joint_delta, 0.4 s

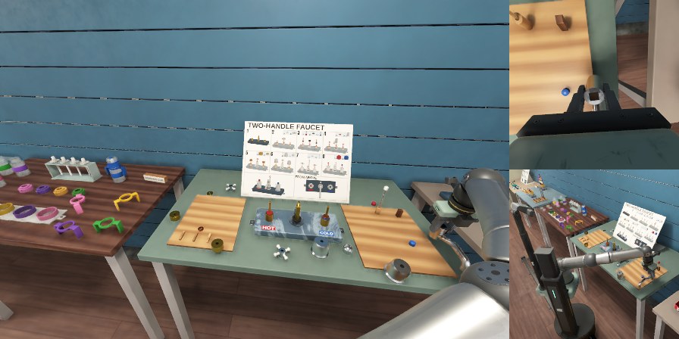R joints -60 -61 -113 53 -52 78 -26, 1 -712 83, 10 -21 -97, -72 -69 7, 33. Torso joints 376. Base. Camera 3 93 594, 68 -54 -49, -62 -79 0

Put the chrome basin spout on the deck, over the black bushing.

R515586527637533512614467 B500500500
